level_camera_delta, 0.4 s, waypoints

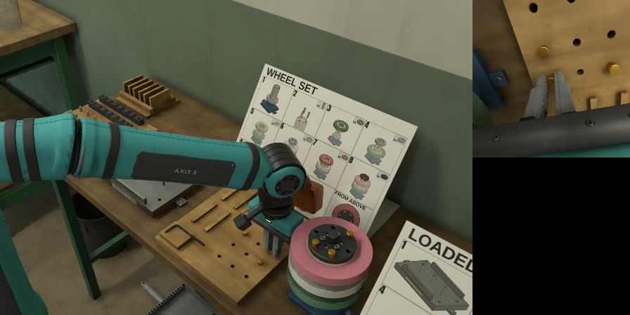R 79 789 669, 0 100 0, -74 0 68, 11. Base. Camera 1644, 0 62 78, 100 0 0

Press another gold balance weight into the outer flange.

R513356491500470500489 B500500500
